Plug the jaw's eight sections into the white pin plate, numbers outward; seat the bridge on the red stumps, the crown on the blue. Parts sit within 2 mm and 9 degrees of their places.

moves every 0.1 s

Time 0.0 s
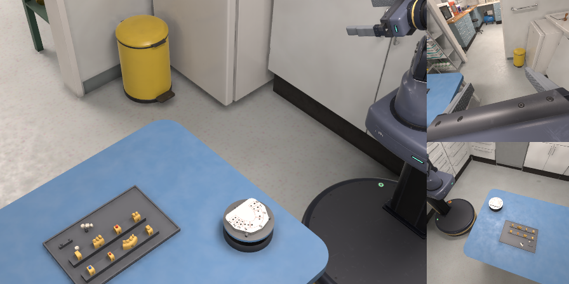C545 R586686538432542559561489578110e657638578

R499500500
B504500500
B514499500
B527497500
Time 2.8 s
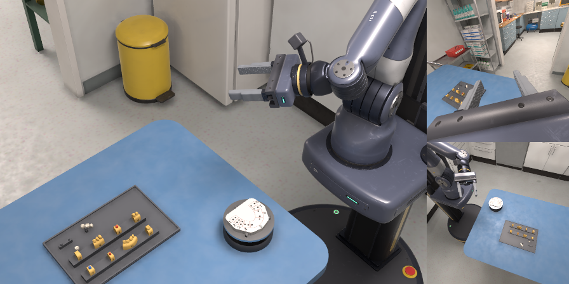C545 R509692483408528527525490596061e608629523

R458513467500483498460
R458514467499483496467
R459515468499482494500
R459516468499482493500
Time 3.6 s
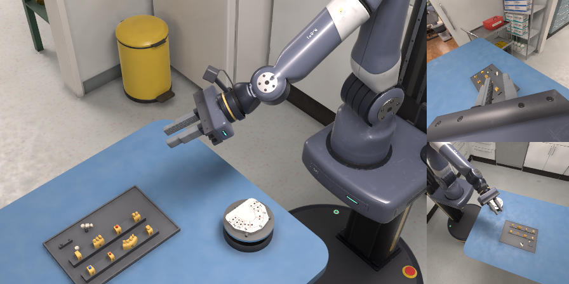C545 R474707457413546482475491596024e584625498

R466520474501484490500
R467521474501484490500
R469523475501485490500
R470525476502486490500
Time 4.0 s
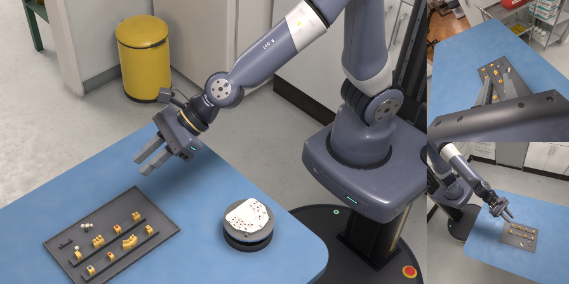C545 R461716447425557466456494589024e566629491

R471529477503486490500
R472533479504487489500
R477533481504489490500
R482533486504491492500
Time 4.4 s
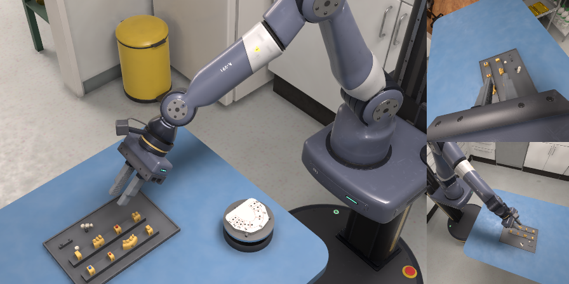C545 R448732437444571457438498578024e547638485

R488529491503494494500
R492523495502496495500
R497513497
R500504500
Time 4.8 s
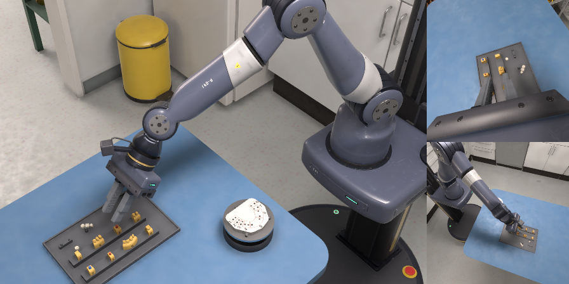C545 R445740435451576457434500575024e538645482

hold
hold
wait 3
R501498500
hold
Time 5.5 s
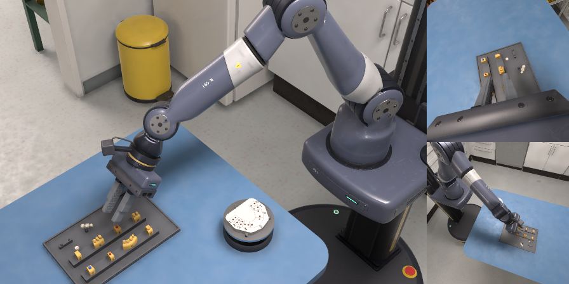C545 R445740435451576457434500575024e538645482

hold
hold
R500515506
R499529509
R499532507
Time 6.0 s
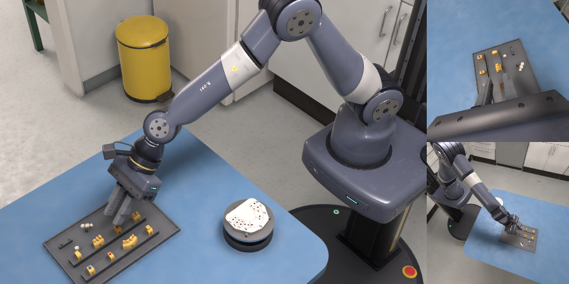C545 R445747437451576457434500575024e535647482

R500524503500500501500
R501517501
R501512501
R501505501
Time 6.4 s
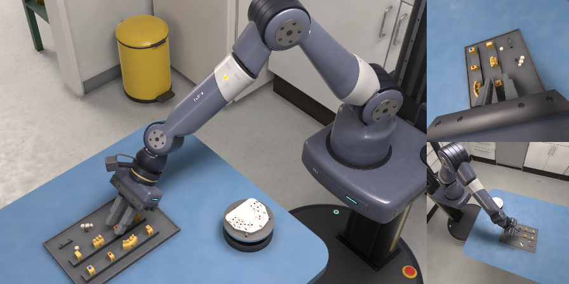C545 R445755437450575457434499575024e531651481

R501501501
hold
hold
R501499500500500500495
hold
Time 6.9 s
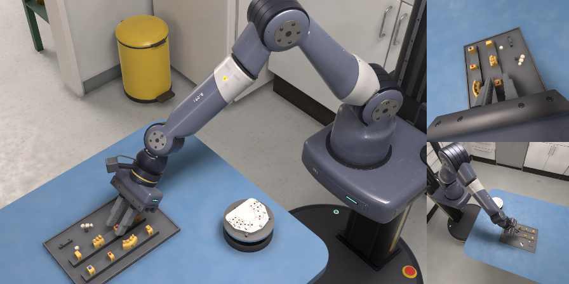C545 R445756437450575457434499575019e531651481

R500499501500500500495
R500499501500500500495
hold
R501500501500500500495
hold
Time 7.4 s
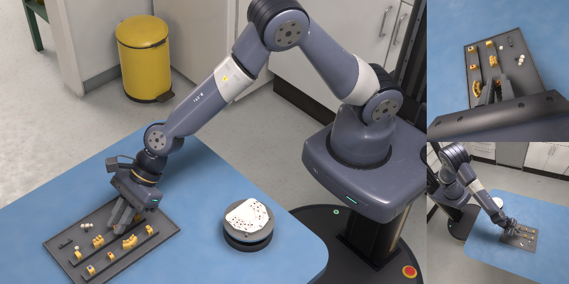C545 R445756437451575457434499575015e531651481

R501500501500500500495
R501500500500500500504
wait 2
R500495501
R500489501
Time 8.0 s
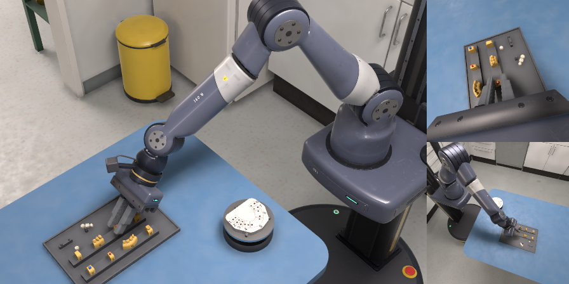C545 R445755437451575457434499575015e531651481

R500483500
R502479500500501501500
R508476501498505502500
R514475501495510503500
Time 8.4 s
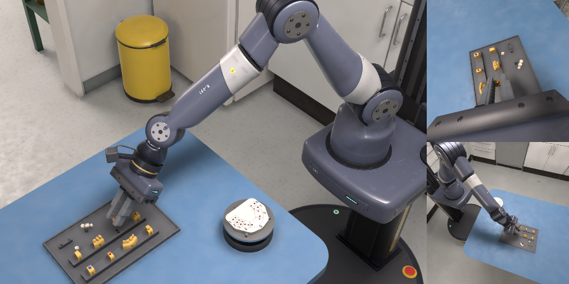C545 R445748437449575457435499576015e536646482

R520478501494514503500
R523482502494516502500
R524486502494516502500
R525489502494516502500
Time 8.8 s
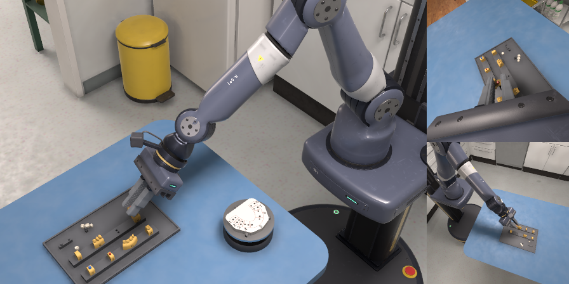C545 R454739438438569463452504588015e548639482

R526491502495517502500
R526492503496518501500
R527494504497518500500
R528496504498517500500
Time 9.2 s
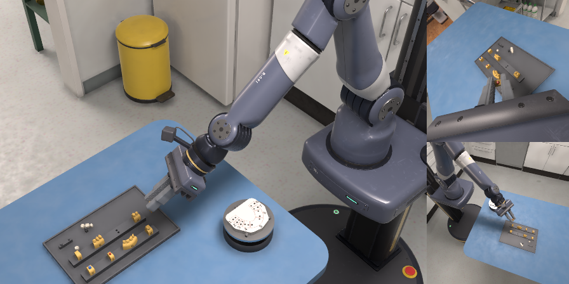C545 R465735438428565475476511597015e558634481

R528496503498518500500
R528496502498518500500
R528497502499518499500
R529498503500518499500
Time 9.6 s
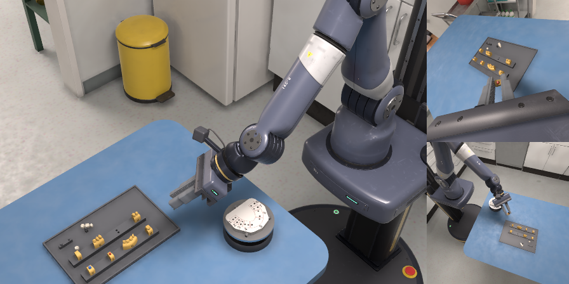C545 R479733439423564495506514599015e566632478

R528499503500517498500
R527499503500517497500
R526500502501518496500
R526500502501518496500
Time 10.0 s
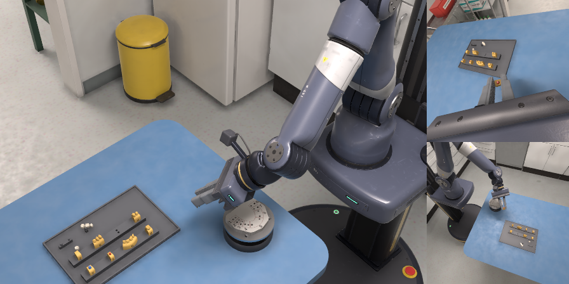C545 R491733440428567516532513594015e571632475

R524501502501517496500
R523502502501517495500
R522504502502517494500
R522505502503517493500
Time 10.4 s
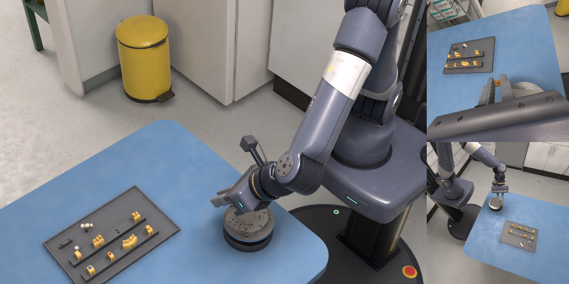C545 R502734440439572534556509582015e572633471

R521506502503516493500
R518507501503514493500
R511504501502508495500
hold
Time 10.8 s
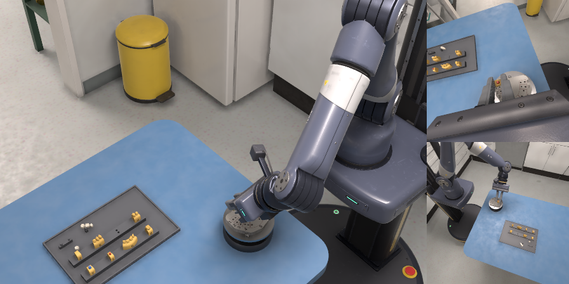C545 R510737440454575548571499570015e570635465

hold
R499500501
hold
hold
R499500502
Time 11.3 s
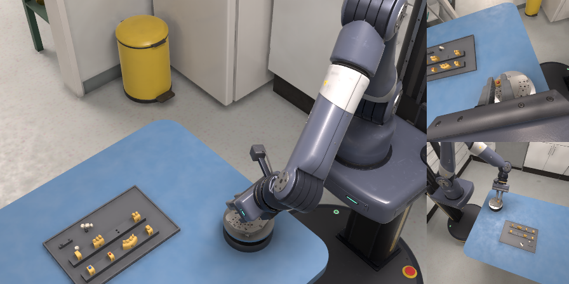C545 R509737440454575548571499570015e570635465

hold
R499500501
hold
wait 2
R500507499499501500500
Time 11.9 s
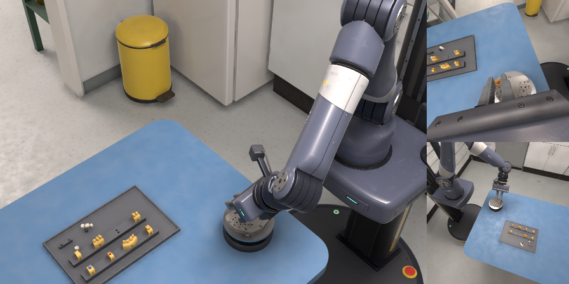C545 R509737440454575547571499570015e570636465

R500514497
R500514498
R500509500
R500505501
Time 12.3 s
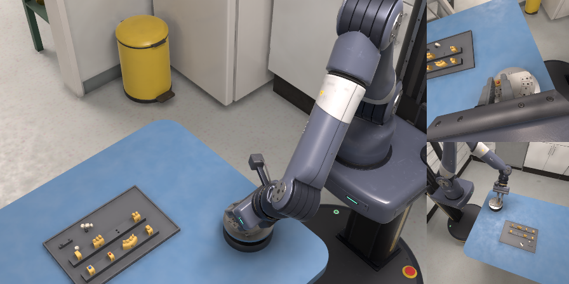C545 R509743439455575547572500569015e568638462

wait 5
R501499501
hold
hold
hold
hold
R500500500
R500502500
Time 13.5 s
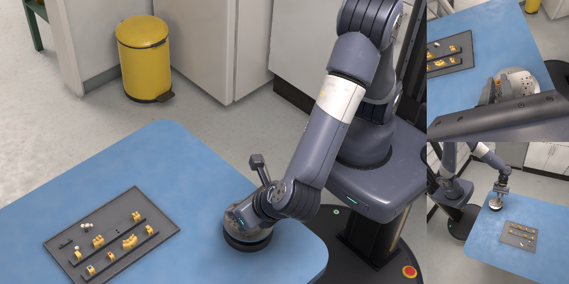C545 R509743439455575547572500569015e568638462

R500503501
R500502501
hold
hold
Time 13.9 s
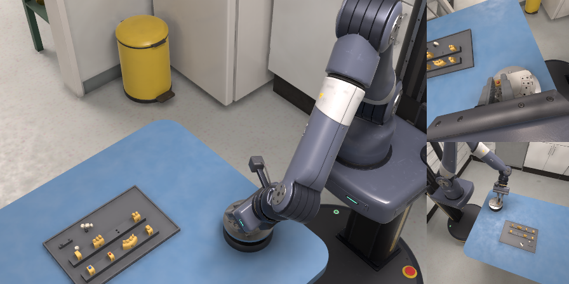C545 R509744439455575547572500569015e567638461

hold
R500504501
R500507501
R501505501
hold
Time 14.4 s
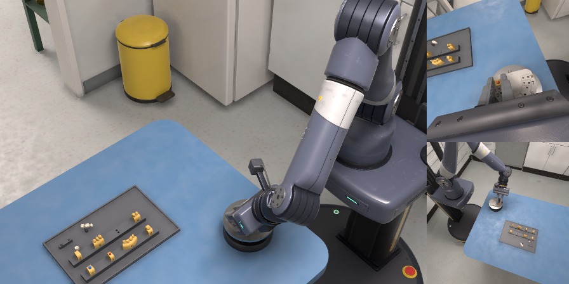C545 R509746439454575547572500569015e567639460

hold
hold
R500500501500500500510
R500500501500500500509
hold
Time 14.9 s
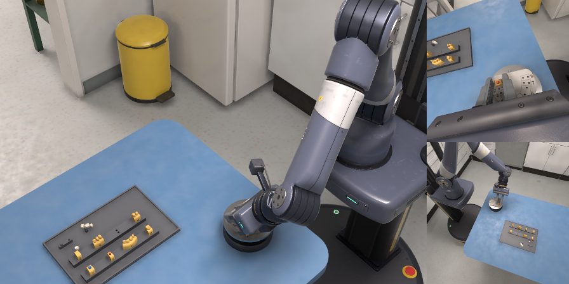C545 R509746439454575547572500570024e567639460

hold
R500497501
R500492500
R500487500
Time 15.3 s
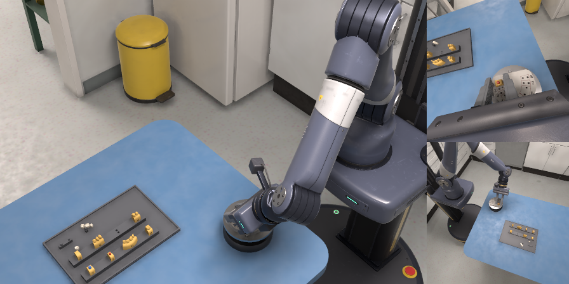C545 R509745439454575547572500570024e567639461

R500483501
R494484500499497502500
R484488497497491506500
R476492496496486508500
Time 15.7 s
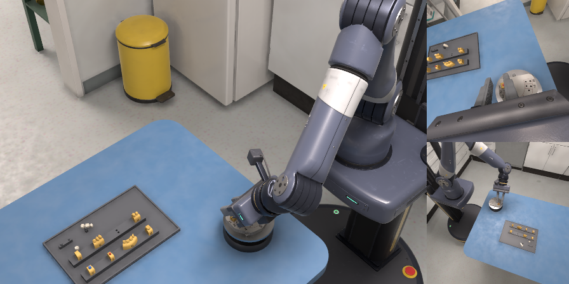C545 R506738438449574543567504574024e569636465

R472495495496484509500
R471496494496483508500
R470497494497483507500
R468498494497483507500
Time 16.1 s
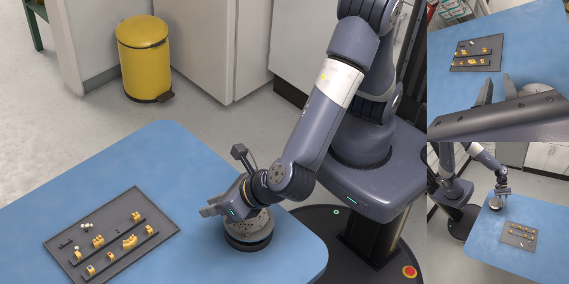C545 R493737436432569525546515587024e568635468

R466499493497482506500
R466499492497481505500
R465499492498481504500
R464500492498482504500
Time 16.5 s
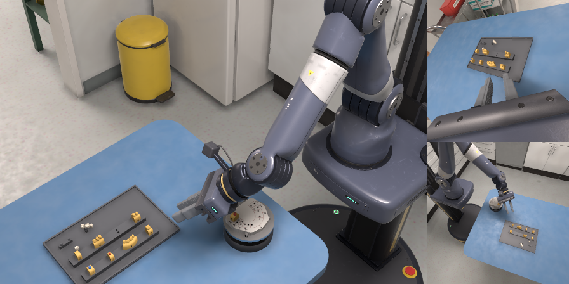C545 R478736432423564502520520596024e563635471

R463501492498482503500
R463502492499481502500
R464501492500481501500
R464502492501481501500
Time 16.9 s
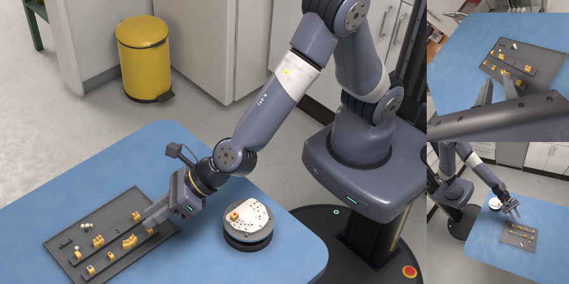C545 R464737429423561483495521598024e554638474

R464503492502481501500
R465504492503481501500
R465504492504482501500
R467505492505482500500
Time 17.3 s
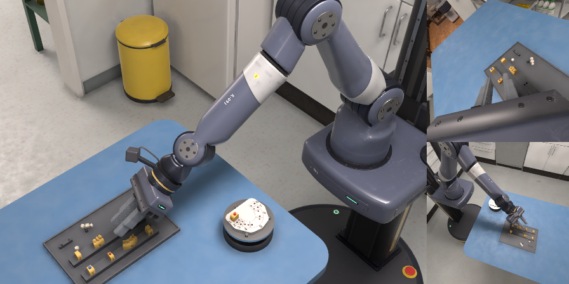C545 R447739426431562463465516592024e542644475

R468506492507483500500
R468507493508483500500
R469510493508484500500
R474513494508486501500
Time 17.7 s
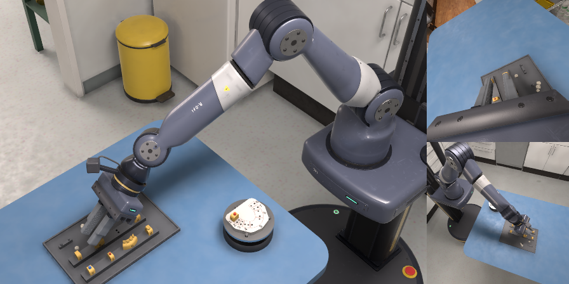C545 R433744423442568455443505582024e531654475

R480515496508489501500
R487512498505493500500
R495505500502497500500
hold
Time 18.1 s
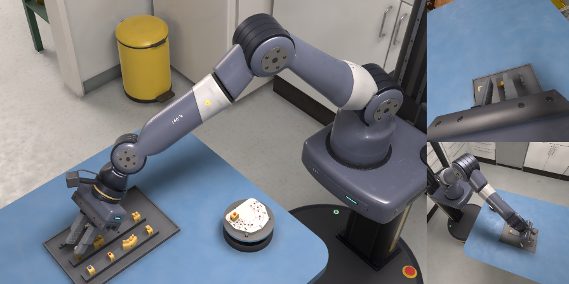C545 R427749422447572455434499575024e525661474

hold
hold
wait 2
R501498499
hold
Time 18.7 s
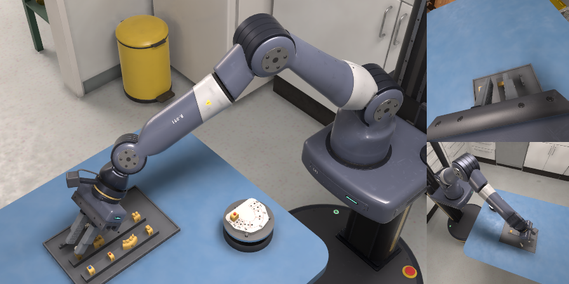C545 R427748421447572455434499575024e525661474

hold
hold
R501508502
R500516502
R500516502
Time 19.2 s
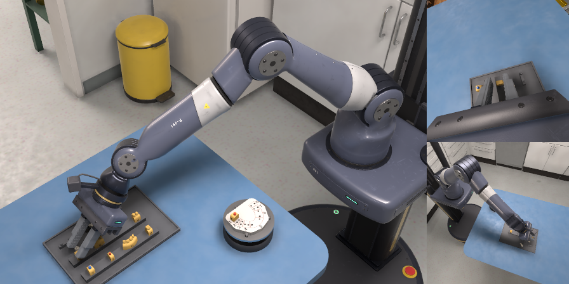C545 R427753421447572454434499575024e524663474

R501510501
R501505501
hold
hold
hold
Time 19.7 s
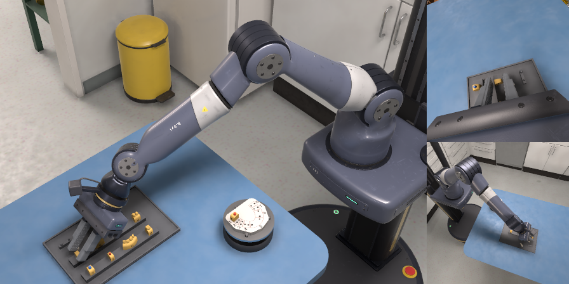C545 R427755421447572454434499575024e523664473

R501499500500500500495
hold
R501499501500500500495
R501499501500500500495
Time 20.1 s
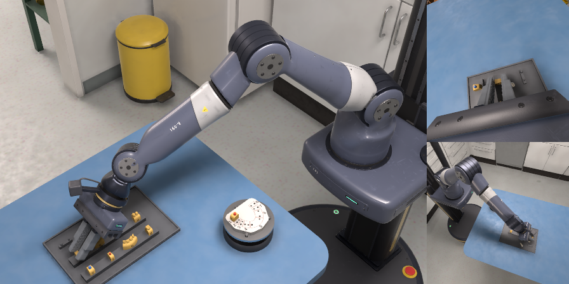C545 R427755421447572455434499575017e523664473

R501499501500500500495
hold
R500499500500500500495
R500499500500500500504
hold
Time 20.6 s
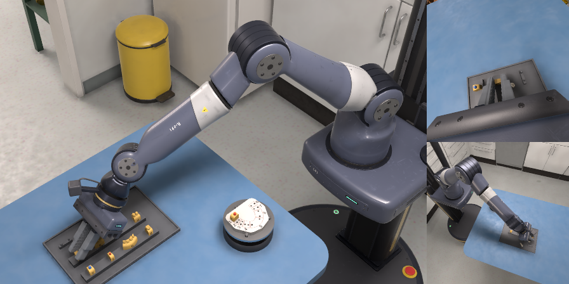C545 R427755421447572455434499575015e523664473

hold
R501494501
R501489501
R501483501
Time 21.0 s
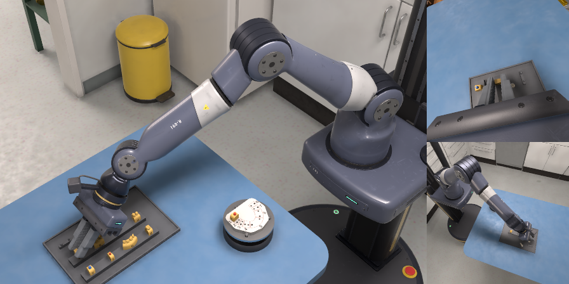C545 R427752421447572455434499575015e523663474

R502479501499501500500
R510477502496504500500
R519476504494508501500
R527477505492512501500
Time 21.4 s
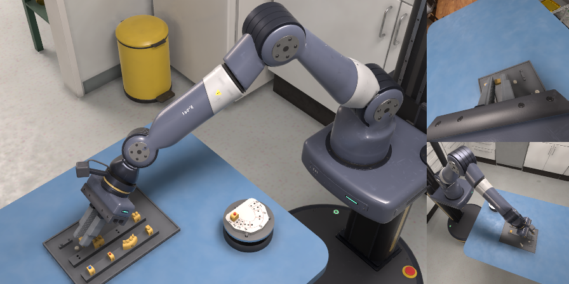C545 R432742422442568455441503580015e529656475

R532481506491515501500
R534486507491516501500
R534488507492516501500
R529492506495513500500
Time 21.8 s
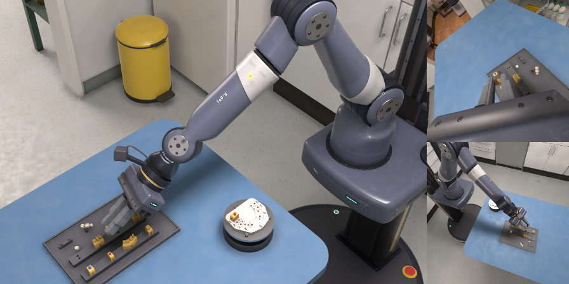C545 R445737424433562460458513590015e542644476

R523496506497510500500
R519498506498509500500
R520497505498509500500
R527495506498512500500
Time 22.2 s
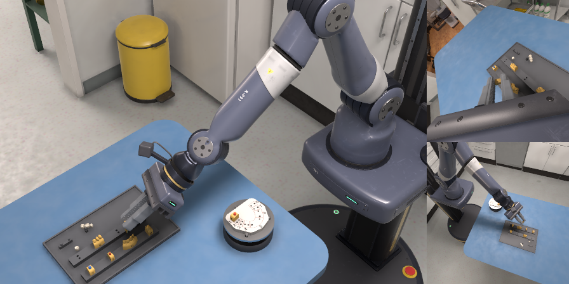C545 R455735426426560469474517595015e549640476

R535495508498516500500
R541495509499518499500
R542497509499518499500
R542498509500519499500
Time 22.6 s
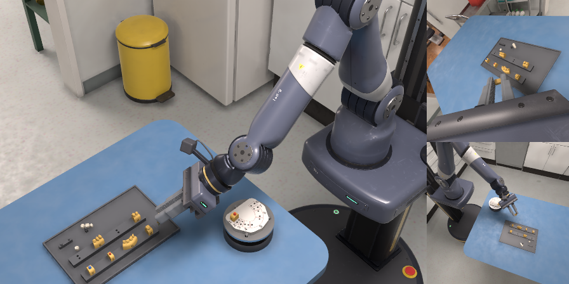C545 R473733430421560487500520598015e560635475

R541498509501519498500
R542499509503518496500
R541500509503518496500
R539502508504518495500
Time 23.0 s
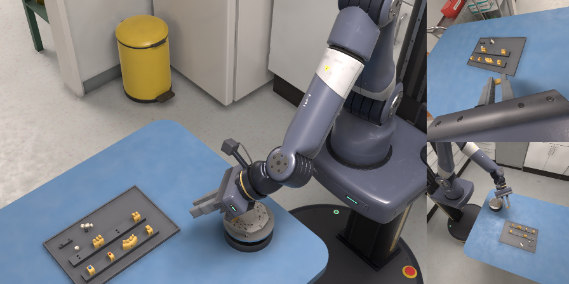C545 R491733433424564511527516595015e569633472

R538502507504517494500
R536503507504516493500
R534504507505516493500
R530506506505515492500
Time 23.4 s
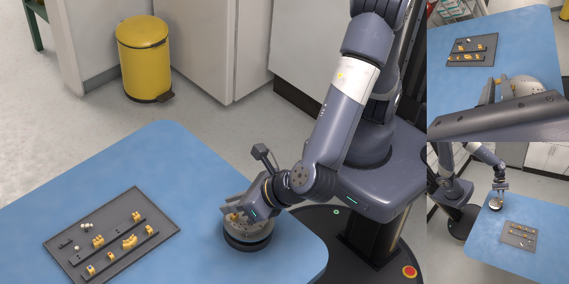C545 R507735436436569533551506586015e574633469

R524507504505513493500
R514505503503508495500
R505502501501503498500
hold
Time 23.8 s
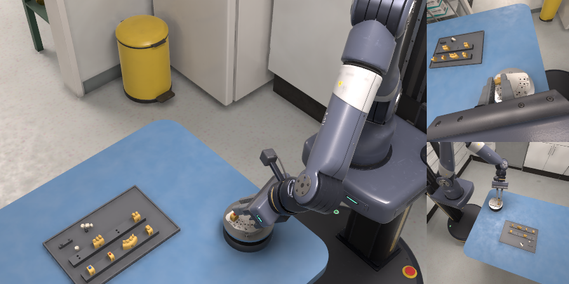C545 R512737437444572541559500581015e573634466

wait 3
R499500501
R498501501
hold
hold
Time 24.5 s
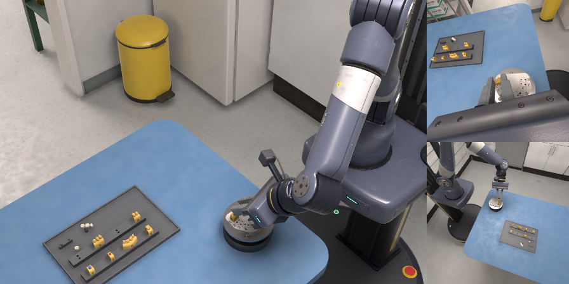C545 R512737437444572541559500581015e573635465

R500499501
hold
R500503501
R501510501
R501514501
R500512501
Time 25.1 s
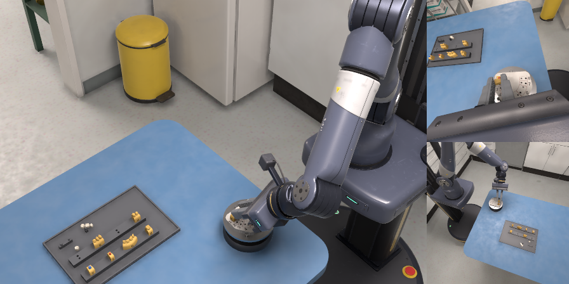C545 R512740437443572541559500581015e572636463

R500508501
R499504501
R499502501
R500503502
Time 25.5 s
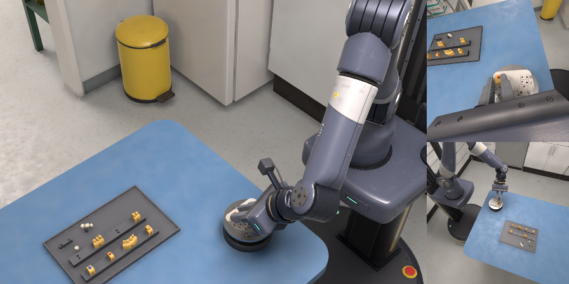C545 R511743437444572541559500581015e571637461

hold
R500501501
hold
hold
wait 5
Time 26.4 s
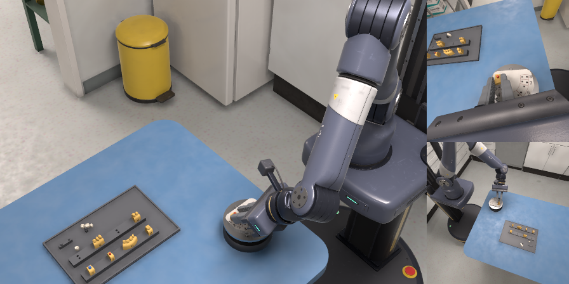C545 R512744437444572541559500581015e571637461

R501503501
R501507501
hold
hold
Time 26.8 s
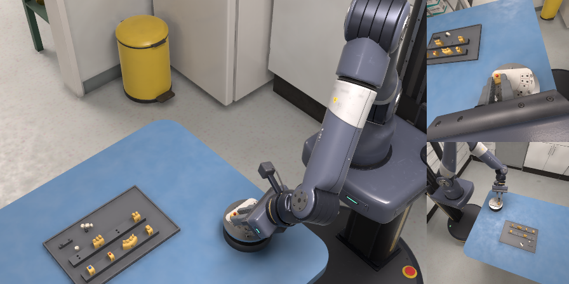C545 R512746437443571541559500581015e570638460

hold
R500501501500500500510
R500501501500500500509
hold
hold
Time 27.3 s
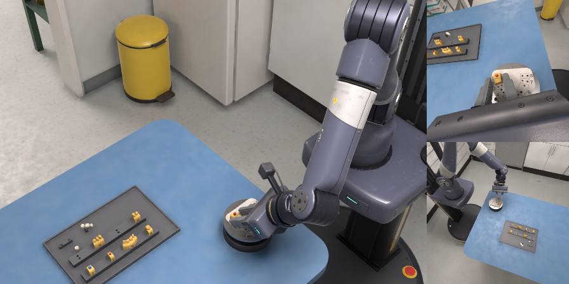C545 R512746437443571541559500581024e570638460

R500496501
R500491501
R500486501
R500484501
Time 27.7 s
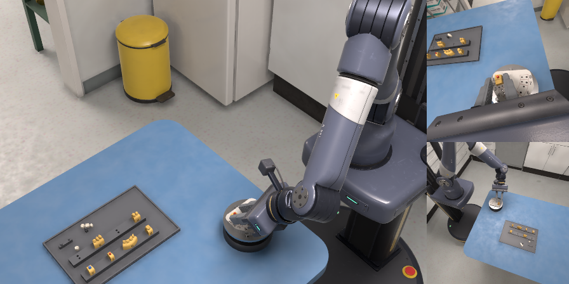C545 R512743437443571541559500581024e571637462

R494485499499497501500
R484488497497490504500
R477491495496486506500
R474494494496484506500
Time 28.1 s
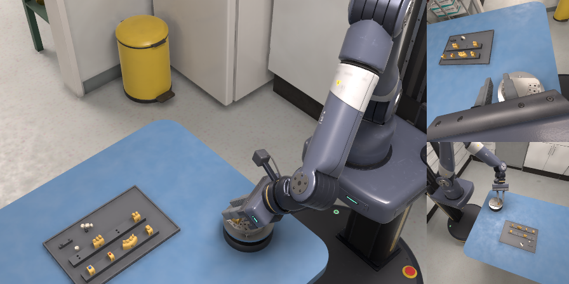C545 R506737435435569531548506587024e572634467

R472497494496483505500
R471497494497483504500
R471498493497483504500
R471499493498483503500
